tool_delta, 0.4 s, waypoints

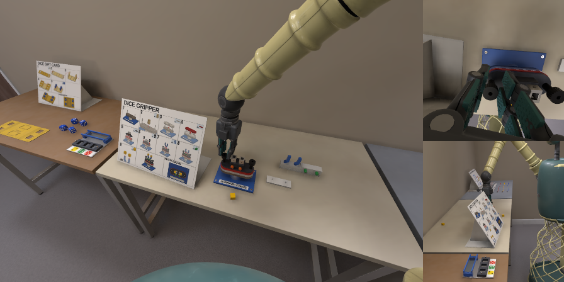R 62 472 492, 0 100 -1, 86 0 -50, 24. Base. Camera 604, 0 65 76, 100 0 0

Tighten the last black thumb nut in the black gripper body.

R500500500500500500510 B500500500
